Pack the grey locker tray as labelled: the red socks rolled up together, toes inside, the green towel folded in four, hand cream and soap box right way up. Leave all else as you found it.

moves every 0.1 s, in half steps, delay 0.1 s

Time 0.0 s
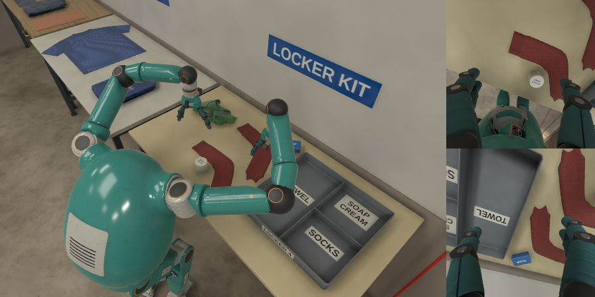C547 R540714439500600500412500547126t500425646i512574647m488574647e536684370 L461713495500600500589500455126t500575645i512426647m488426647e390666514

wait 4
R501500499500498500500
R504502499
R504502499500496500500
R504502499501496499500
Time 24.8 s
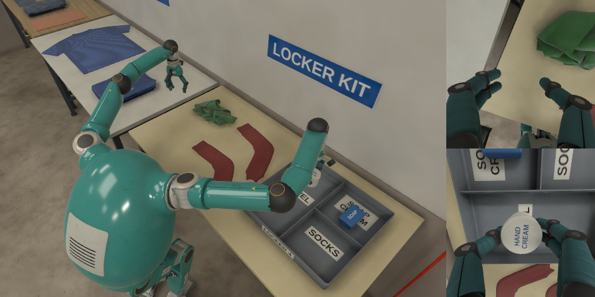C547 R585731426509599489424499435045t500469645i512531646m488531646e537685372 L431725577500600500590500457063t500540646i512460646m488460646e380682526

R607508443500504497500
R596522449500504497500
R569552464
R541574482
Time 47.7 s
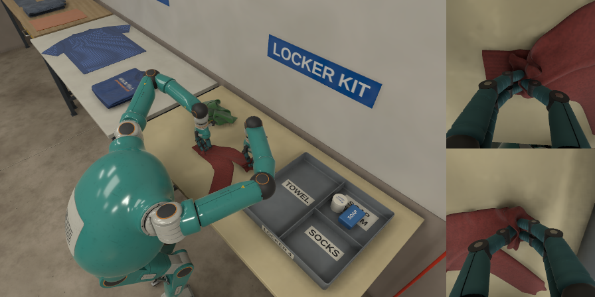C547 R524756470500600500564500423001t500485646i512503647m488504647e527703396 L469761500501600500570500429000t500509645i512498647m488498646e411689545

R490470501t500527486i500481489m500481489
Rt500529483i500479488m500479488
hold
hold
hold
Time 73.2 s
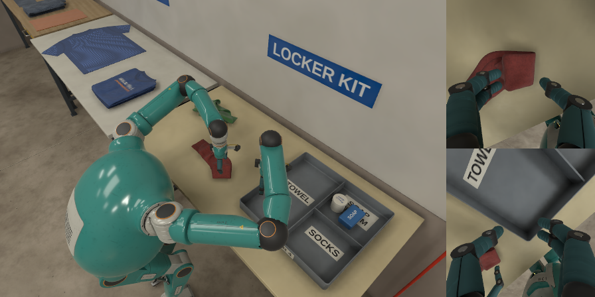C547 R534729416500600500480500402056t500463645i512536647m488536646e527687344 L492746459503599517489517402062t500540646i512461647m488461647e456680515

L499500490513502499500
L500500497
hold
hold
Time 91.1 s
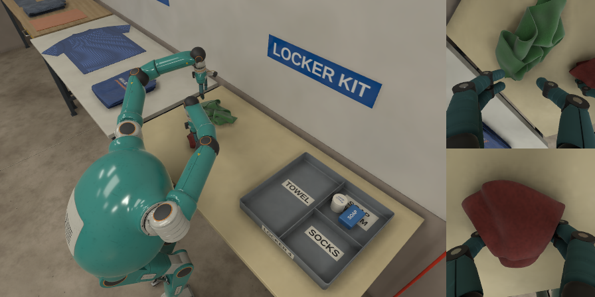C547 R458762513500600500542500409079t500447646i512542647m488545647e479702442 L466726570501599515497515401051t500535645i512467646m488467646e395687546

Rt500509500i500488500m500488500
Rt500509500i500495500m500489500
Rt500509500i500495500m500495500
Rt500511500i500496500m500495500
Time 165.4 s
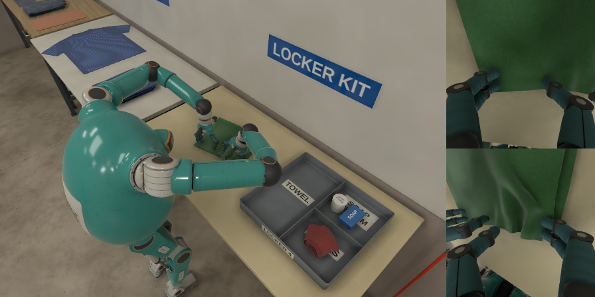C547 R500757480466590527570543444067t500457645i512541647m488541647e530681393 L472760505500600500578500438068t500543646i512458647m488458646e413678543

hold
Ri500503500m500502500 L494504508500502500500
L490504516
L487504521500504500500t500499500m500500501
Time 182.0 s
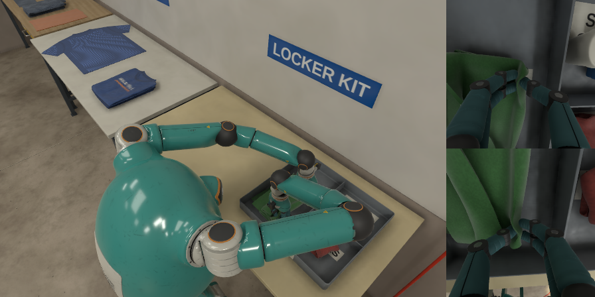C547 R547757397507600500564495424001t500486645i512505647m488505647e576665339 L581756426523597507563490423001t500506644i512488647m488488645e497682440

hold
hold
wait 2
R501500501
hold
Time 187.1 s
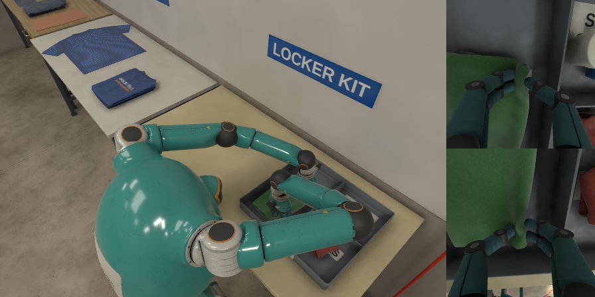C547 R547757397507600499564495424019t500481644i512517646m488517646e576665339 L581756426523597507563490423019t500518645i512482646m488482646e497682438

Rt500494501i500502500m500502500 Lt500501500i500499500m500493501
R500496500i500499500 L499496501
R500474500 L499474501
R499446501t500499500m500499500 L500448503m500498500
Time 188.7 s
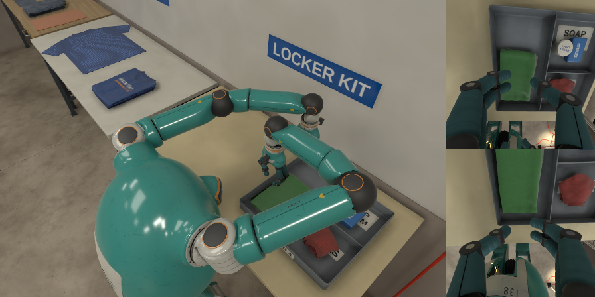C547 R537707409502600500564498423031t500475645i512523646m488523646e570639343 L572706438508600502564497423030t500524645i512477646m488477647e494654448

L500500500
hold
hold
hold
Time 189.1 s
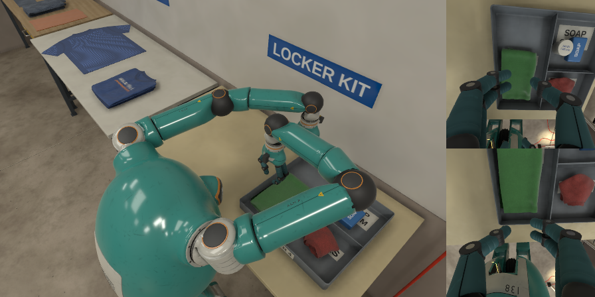C547 R537706409502600500564498423031t500475645i512523646m488523646e569638343 L571705438507600502564497423030t500524645i512477646m488477647e494654448

hold
hold
hold
hold
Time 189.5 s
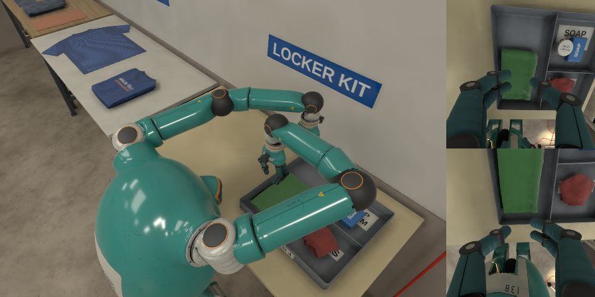C547 R537706409502600500564499423031t500475645i512523646m488523646e569638343 L571705438507600502564497423030t500524645i512477646m488477647e494654448

hold
hold
hold
hold
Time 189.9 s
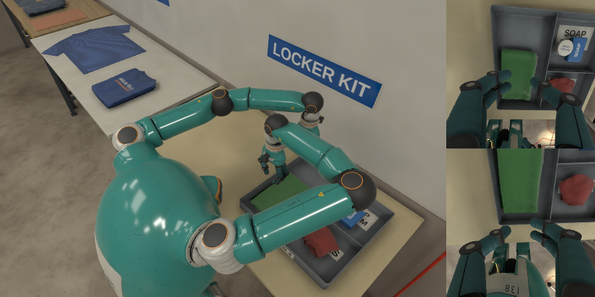C547 R537706409502600500564499423031t500475645i512523646m488523646e569638343 L571705438507600502564497423030t500524645i512477646m488477647e494654448

done
